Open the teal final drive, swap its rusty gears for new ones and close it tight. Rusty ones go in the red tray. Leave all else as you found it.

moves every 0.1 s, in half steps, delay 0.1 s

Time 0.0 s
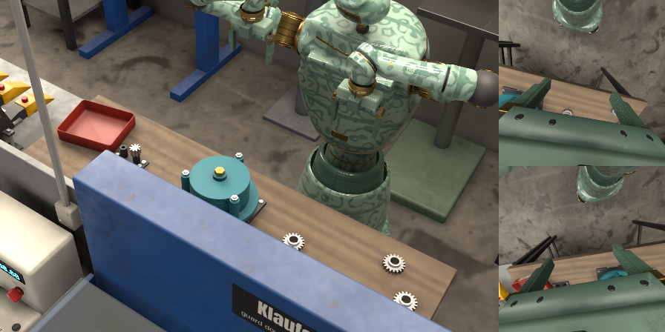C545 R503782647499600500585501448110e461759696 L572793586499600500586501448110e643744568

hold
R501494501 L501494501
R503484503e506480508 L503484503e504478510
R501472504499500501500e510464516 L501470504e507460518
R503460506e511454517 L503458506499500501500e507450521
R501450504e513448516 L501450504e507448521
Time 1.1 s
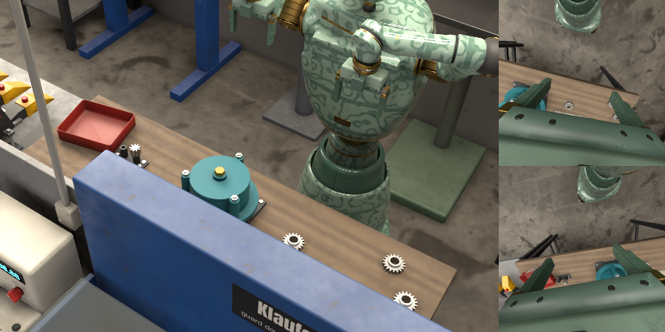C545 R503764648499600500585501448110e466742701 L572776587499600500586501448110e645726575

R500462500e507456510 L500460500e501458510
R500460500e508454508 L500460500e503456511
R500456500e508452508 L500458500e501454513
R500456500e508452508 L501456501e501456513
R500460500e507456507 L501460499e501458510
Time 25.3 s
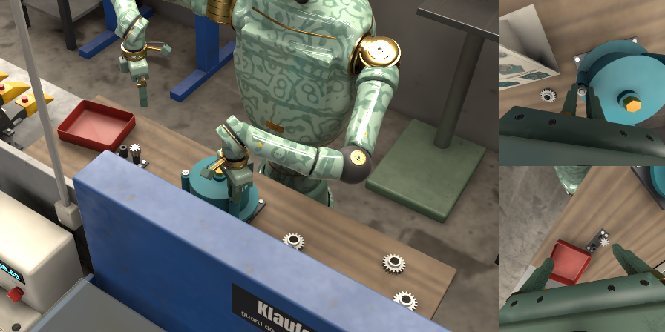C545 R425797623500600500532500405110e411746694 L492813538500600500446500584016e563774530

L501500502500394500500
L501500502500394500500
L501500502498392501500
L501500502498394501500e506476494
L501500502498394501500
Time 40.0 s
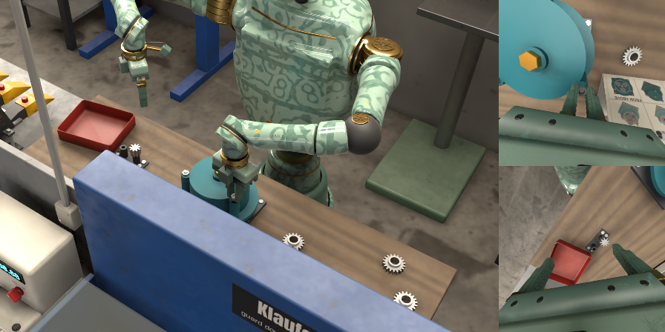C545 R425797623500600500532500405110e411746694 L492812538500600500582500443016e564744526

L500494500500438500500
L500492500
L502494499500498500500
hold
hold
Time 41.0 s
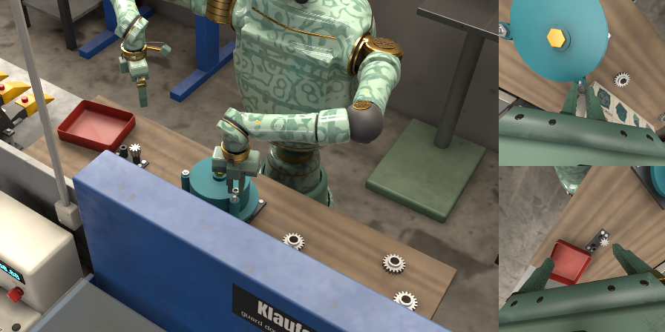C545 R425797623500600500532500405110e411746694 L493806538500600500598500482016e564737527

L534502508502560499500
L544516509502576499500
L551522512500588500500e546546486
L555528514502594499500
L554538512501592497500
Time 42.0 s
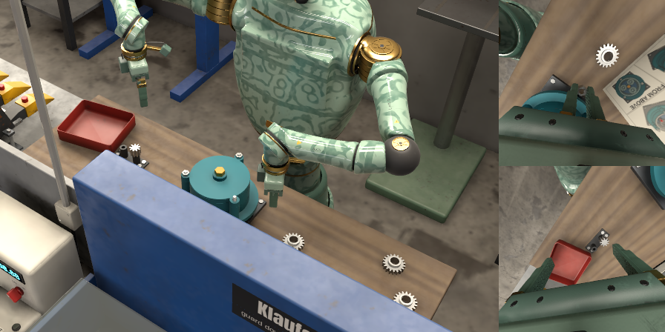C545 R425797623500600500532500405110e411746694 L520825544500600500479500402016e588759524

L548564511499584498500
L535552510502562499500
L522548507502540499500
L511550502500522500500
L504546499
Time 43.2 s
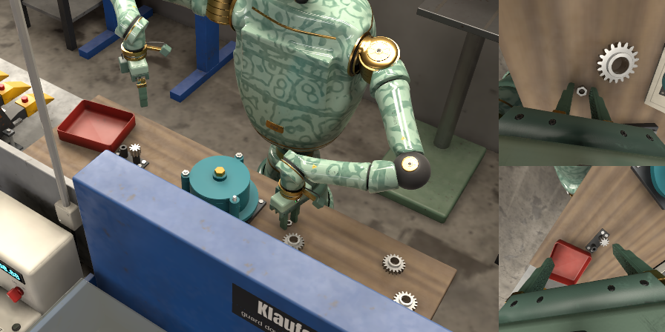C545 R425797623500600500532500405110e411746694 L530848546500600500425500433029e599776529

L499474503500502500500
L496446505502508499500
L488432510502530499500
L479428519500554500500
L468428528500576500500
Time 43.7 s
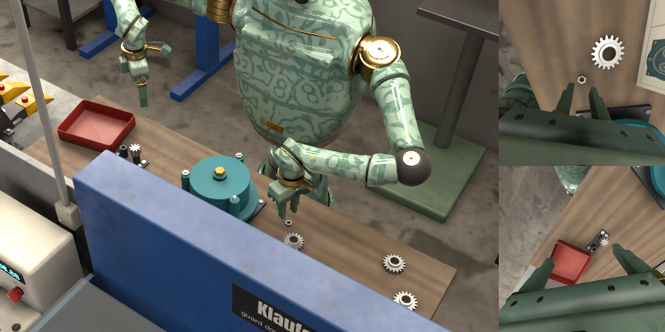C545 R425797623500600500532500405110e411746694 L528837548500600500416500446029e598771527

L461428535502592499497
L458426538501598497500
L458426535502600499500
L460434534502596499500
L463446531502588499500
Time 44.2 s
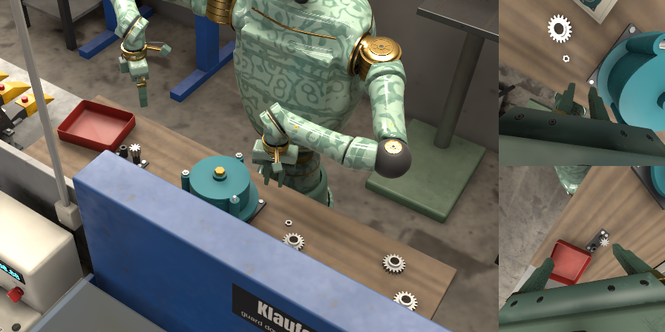C545 R425797623500600500532500405110e411746694 L517817557500600500405500531026e584762524

L463462531500586500500e448498505
L464474533500588500500e449512510
L463484534502592499500e447518514
L458488535502598499500e443522516
L457488536502602499500e441524520
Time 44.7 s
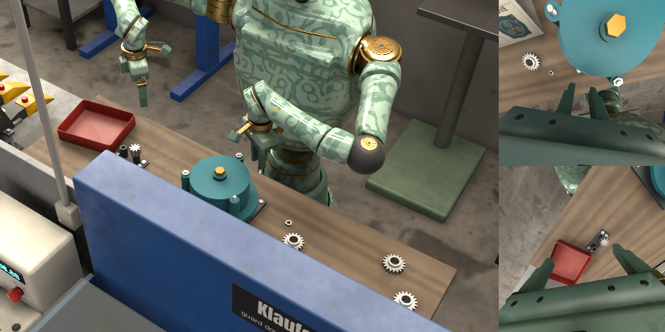C545 R425797623500600500532500405110e411746694 L507808567500600500462500592026e569761526

L459488536502600499500e443524523
L463488534500592500500e449524524
L468492531500582500500
L474496522500562500500
L483500514500540500500
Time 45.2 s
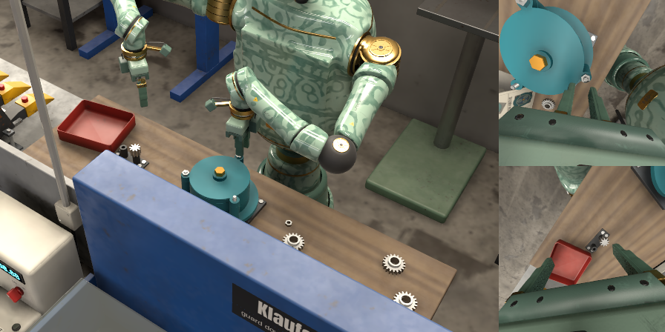C545 R425797623500600500532500405110e411746694 L497805576501600500545500589026e554767532

L491510508501522502500
L496518505501512502500
L499514503500506500500
hold
hold
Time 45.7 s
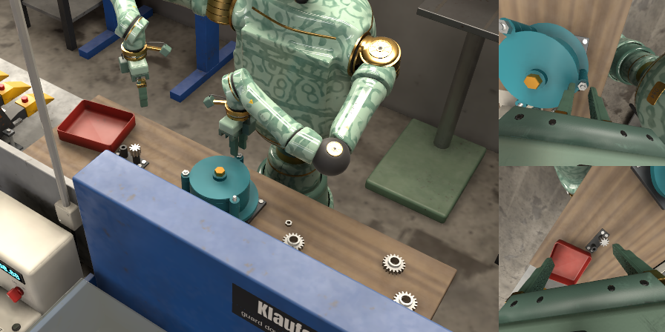C545 R425797623500600500532500405110e411746694 L495808577500600500559500580026e551772535

hold
L502500499500516500500
L503500501500534500500
L503500501500544500500
L503500501502546499500e501504502
L503502501502538499500
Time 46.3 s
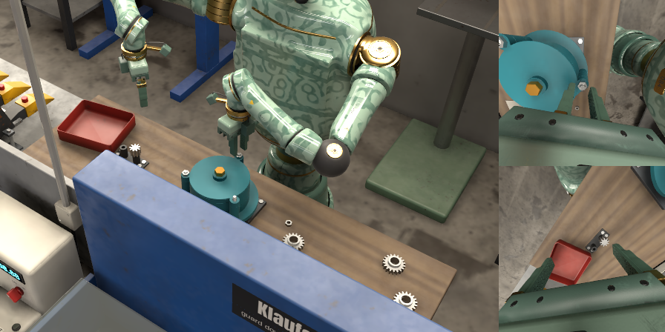C545 R425797623500600500532500405110e411746694 L495808577500600500575500566026e551774535

L501502502500528500500
L501508502500518500500
L501514502500510500500
L502520499
L502522499500502500500
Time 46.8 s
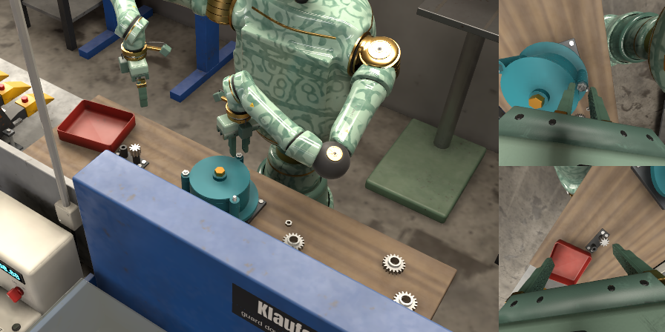C545 R425797623500600500532500405110e411746694 L495810578500600500589500546026e552776536

L500516500
L500506500498500501474
L501500502
hold
hold
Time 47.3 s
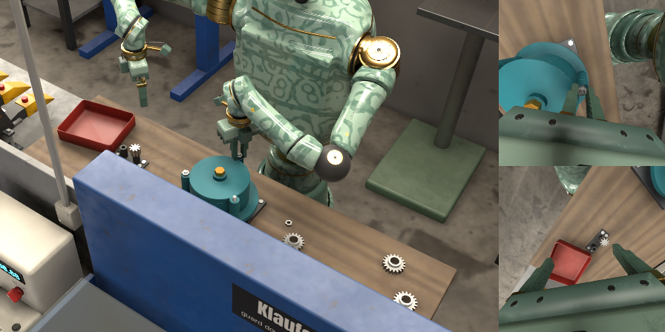C545 R425797623500600500532500405110e411746694 L495814577500600500589500545016e553780537

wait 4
L501498502
hold
hold
L501498502500456500500
L501498502500412500500
L501496502500394500500e500462486
L501496502498394501500
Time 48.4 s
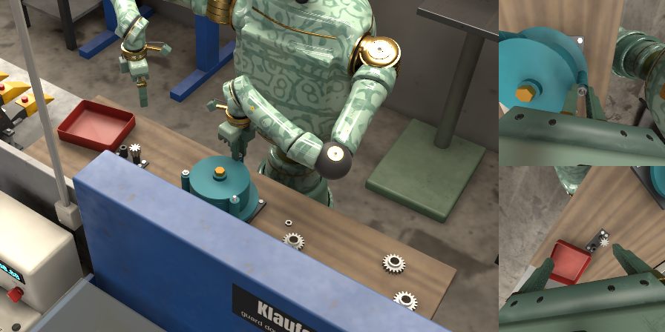C545 R425797623500600500532500405110e411746694 L495814577500600500563500578016e552776536

L501496502498396501500
L503496501498396501500e499462488
L503496501498396501500
L503496501498396501500
L503496501497396502500e497460492
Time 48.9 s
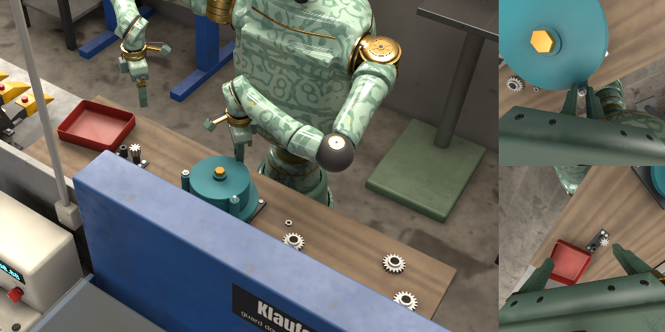C545 R425797623500600500532500405110e411746694 L495814578500600501469500595016e552766533

L503496501498396501500
L503496501498396501500
L503496501498396501500e496462498
L503496501498396501500
L503496501498396501500
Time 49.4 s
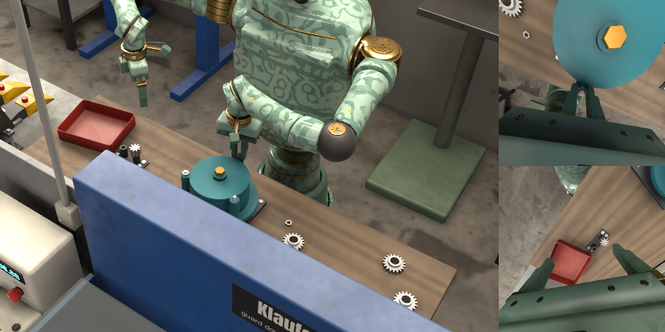C545 R425797623500600500532500405110e411746694 L495814578500600501404500526016e552756531

L503496501497396499500e494462502
L503496501497396499500
L503496501498396501500
L503496501498396501500
L503496501498396501500e496464505
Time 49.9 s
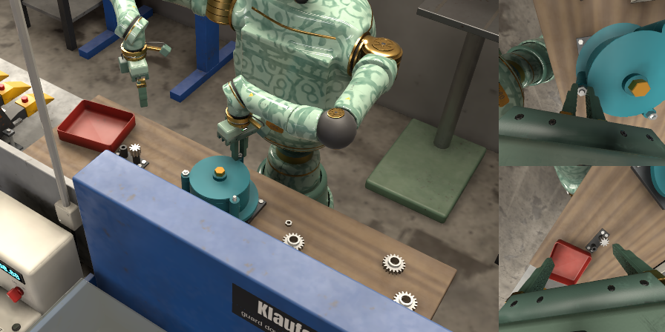C545 R425797623500600500532500405110e411746694 L495814578500600500425500434016e551746531

L503496501498396501500
L503496501498396501500
L503496501498396501500
L503496501498396501500
L503494501498396501500e493462512
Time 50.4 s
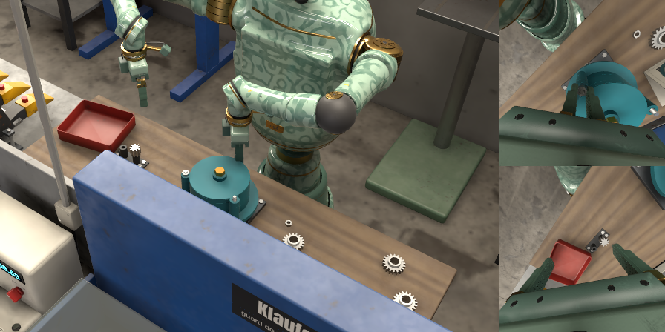C545 R425797623500600500532500405110e411746694 L495814578500600501514501401016e549736533

L503494501497396499500
L503494501497396499500
L503494501498396501500
L503494501498402501510
L503494501497440499500e495480511
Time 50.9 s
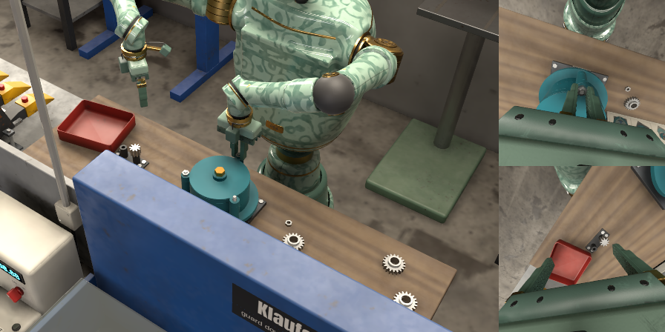C545 R425797623500600500532500405110e411746694 L495814578500600501590501457016e547726537

L503494501497480499500
hold
L500500500500508500500
L500500500500544500500
L501500502502584499500
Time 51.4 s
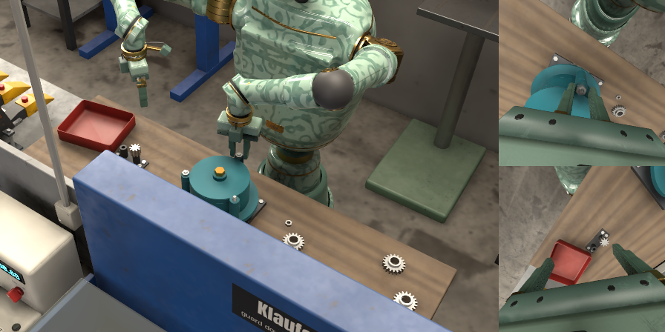C545 R425797623500600500532500405110e411746694 L495813578500600500594500467026e547723539

L501500502502604499500
L500500500502606499500
L500500500502606499500
L500500500500606500500
L502500499500606500500
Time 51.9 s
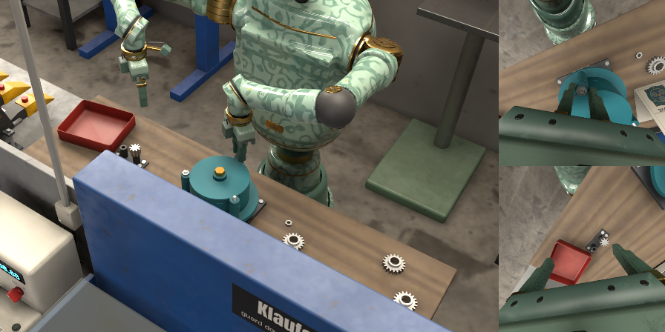C545 R425797623500600500532500405110e411746694 L495813578500600501527501404026e549733534

L503500501501606497500
L501500502501606497500
L500500500502606499500
L500500500502606499500e506540494
L501500502500606500500
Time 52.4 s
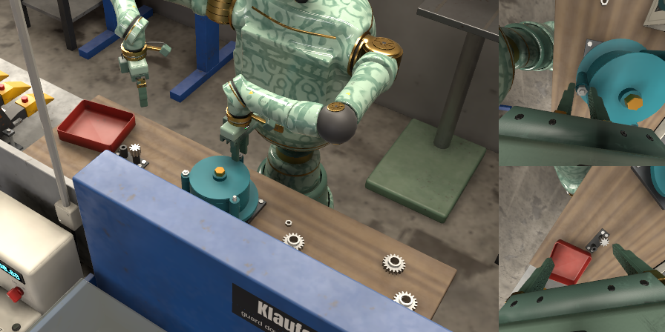C545 R425797623500600500532500405110e411746694 L495813578500600501433501426026e551742532

L501500502500606500500
L500500500501606497500
L500500500501606497500e502540499
L501500502502606499500
L500500500502606499500
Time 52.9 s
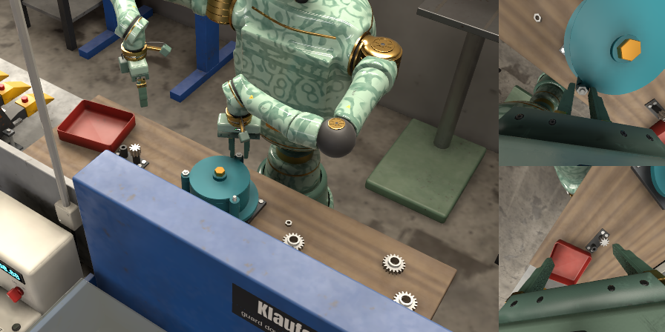C545 R425798623500600500532500405110e411746694 L495813578501600500402501518026e551753531

L500500500500606500500
L501500502500606500500
L501500502502606499500e503540505
L500500500502606499500
L500500500502606499500
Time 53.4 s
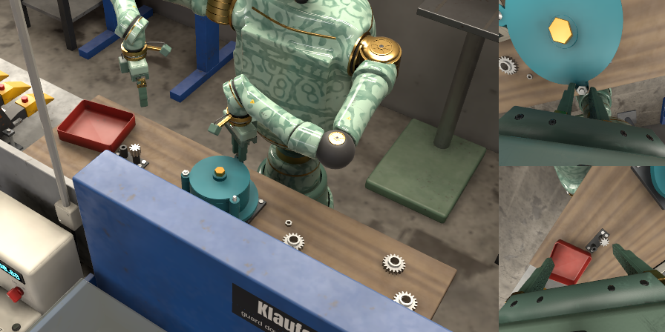C545 R425797623500600500532500405110e411746694 L495813578500600500462500593026e552763532

L501498502500606500500e501538512
L501500502500606500500
L500500500501606497500
L500500500501598497500
L500500500500560500500e499526510
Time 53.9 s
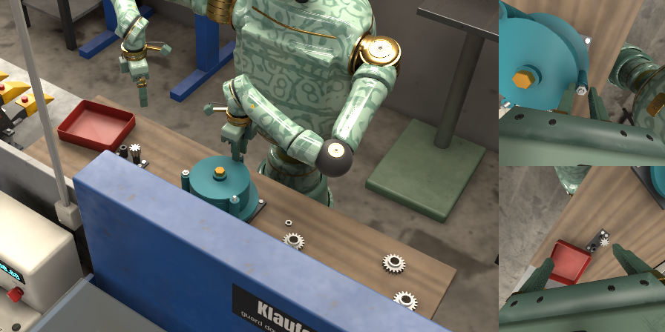C545 R425797623500600500532500405110e411746694 L495813578500600500558500582026e552773535

L501500502
L501500502500502500500
L500498500500500500474
hold
hold
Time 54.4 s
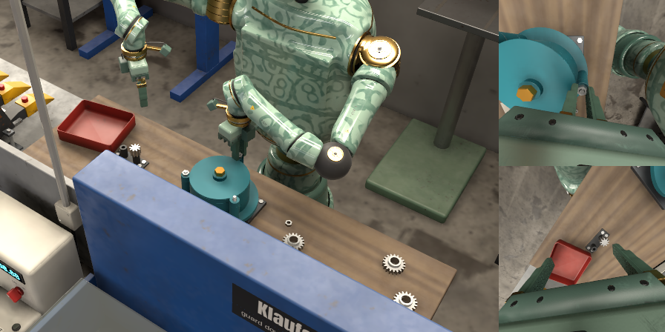C545 R425797623500600500532500405110e411746694 L495813577500600500571500570016e552776536

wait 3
L501498502500456500500
L501498502498410501500
L501498502498394501500e499464488
L501498502498394501500
L501498502498394501500
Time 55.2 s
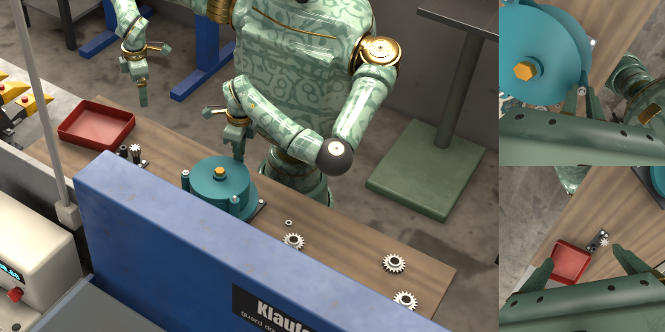C545 R425797623500600500532500405110e411746694 L495813577500600500525500597016e552770534

L501498502497394502500
L503498501497394502500e499464491
L503498501498394501500
L503498501498394501500
L503498501498394501500e496462498
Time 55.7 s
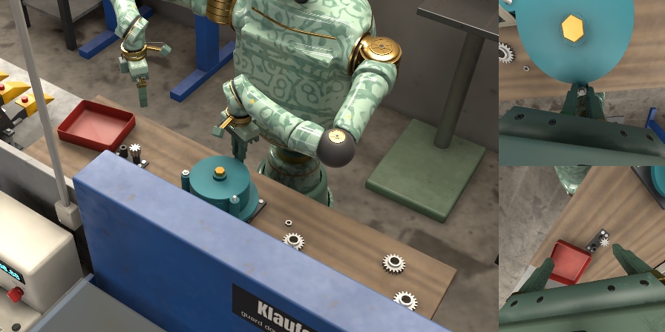C545 R425798623500600500532500405110e411746694 L495813578500600500432500573016e552760531

L503498501498394501500
L503498501498394501500
L503498501498394501500e496462501
L503498501500394500500
L503498501500394500500
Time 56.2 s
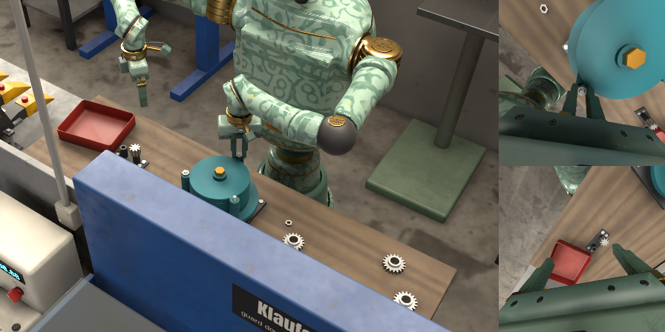C545 R425797623500600500532500405110e411746694 L495813578499600500402499482016e551750531

L503496501498394501500e496466505
L503496501498394501500
L503496501498394501500
L503496501498394501500
L503496501500394500500
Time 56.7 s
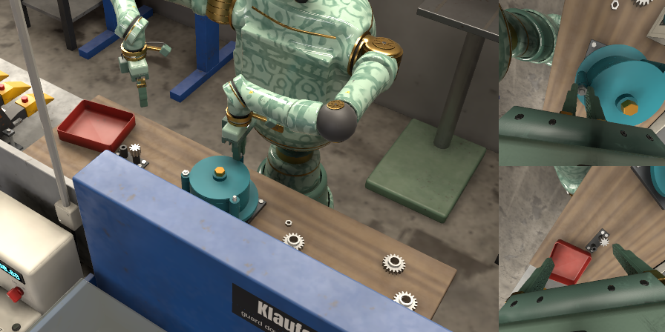C545 R425797623500600500532500405110e411746694 L495813578499600500463500407016e550740532

L503496501500394500500
L503496501498394501500e493464512
L504496502497394499500
L504496502498394501500
L504496502498394501500
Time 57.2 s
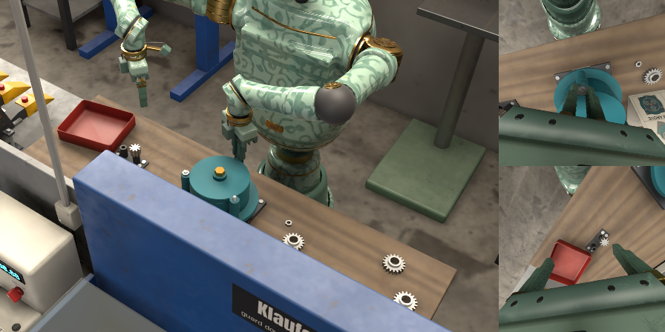C545 R425797623500600500532500405110e411746694 L495813578500600500559500419016e548730536

L504496502498402501510
L503496501500440500500
L503496501500480500500
hold
hold
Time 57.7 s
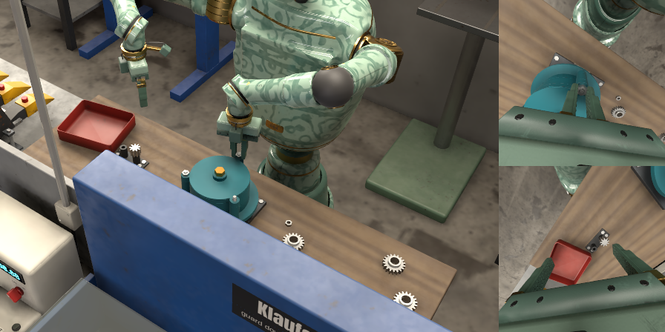C545 R425797623500600500532500405110e411746694 L495813577500600500597501474016e547722539

hold
L501498502499508498500
L501500502499546498500
L501500502502586499500
L500500500502602499500
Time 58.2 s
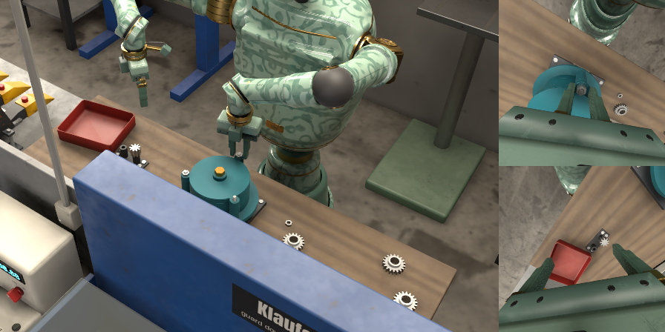C545 R425797623500600500532500405110e411746694 L495813578500600500592500460026e547723539

L502500499502604499500
L501500502502606499500
L500500500502606499500e506542487
L500500500499606498500
L500500500500606500500
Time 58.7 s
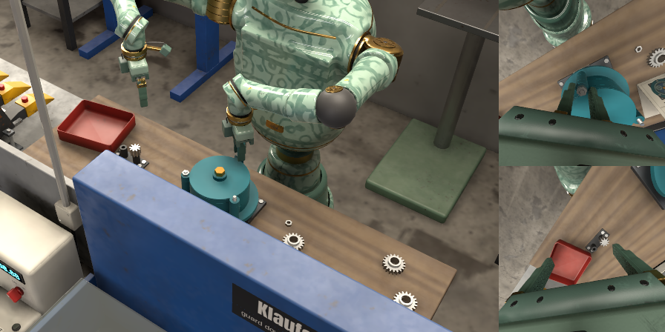C545 R425797623500600500532500405110e411746694 L495813578500600501517501401026e549734534

L501500502502606499500
L501500502502606499500e506544491
L500500500500606500500
L500500500500606500500
L500500500501606497500
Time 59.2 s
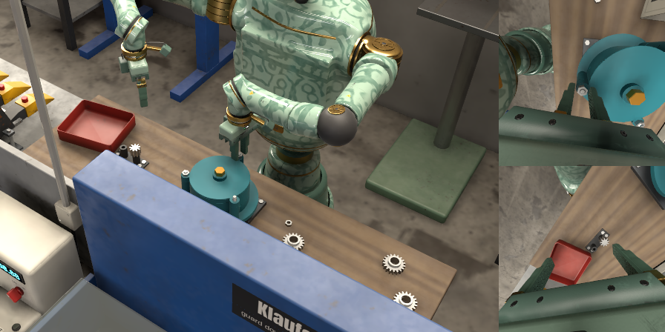C545 R425797623500600500532500405110e411746694 L495813578500600500426500433026e551745531

L503500501501606497500
L501500502500606500500
L500500500500606500500e504542499
L500500500502606499500
L501500502502606499500
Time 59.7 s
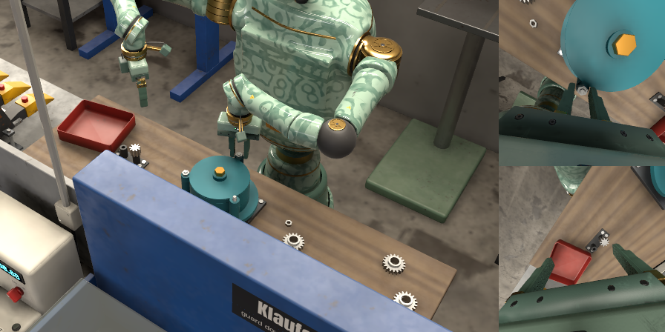C545 R425797623500600500532500405110e411746694 L495813578500600500404500527026e552755531

L501500502500606500500
L501500502499606498500e500538507
L500500500501606497500
L500500500502606499500
L500500500502606499500
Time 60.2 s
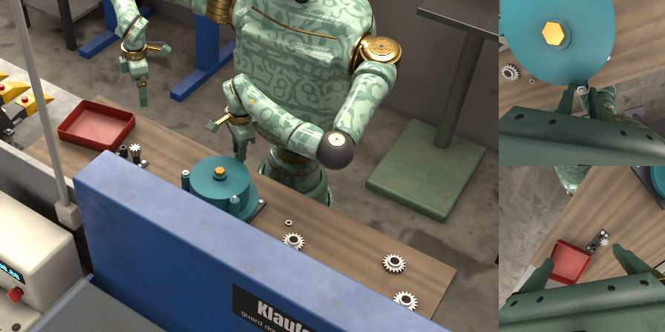C545 R425797623500600500532500405110e411746694 L495813578500600500472500596026e552765532

L500500500500606500500e501538512
L501500502500606500500
L501500502501598497500e499536513
L500498500499560498500
L500498500500520500500
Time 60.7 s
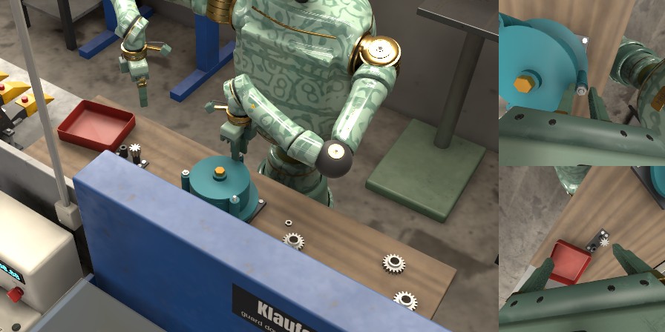C545 R425797623500600500532500405110e411746694 L496813578500600500564500576026e552775535

hold
L501500502500500500474
hold
L501500502
hold
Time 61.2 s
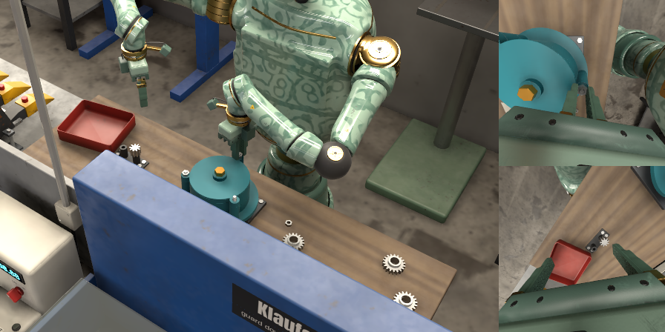C545 R425797623500600500532500405110e411746694 L495813577500600500571500570016e552776536

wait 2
L501500502500454500500
L501500502500410500500
L501500502498394501500e501466487
L501500502498394501500
L503500501499394503500
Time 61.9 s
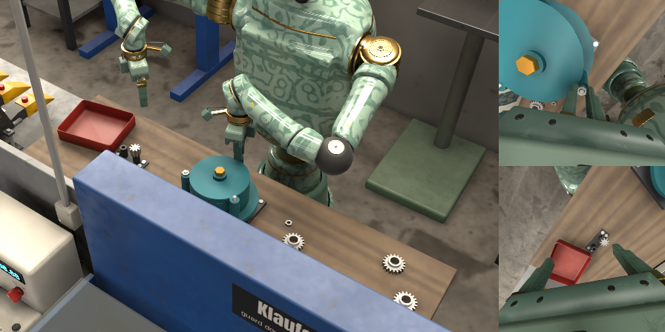C545 R425797623500600500532500405110e411746694 L495813577500600500516500599016e552770534

L503500501499394503500e502468492
L503500501498394501500
L503498501498394501500
L503498501498394501500
L503498501497394499500e496464498
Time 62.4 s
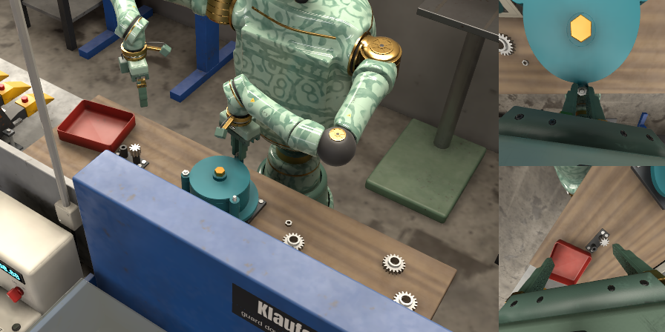C545 R425797623500600500532500405110e411746694 L495813578499600500425499566016e552760531

L503498501497394499500
L503498501498394501500
L503498501498394501500
L503498501498394501500
L503498501498394501500e495466503
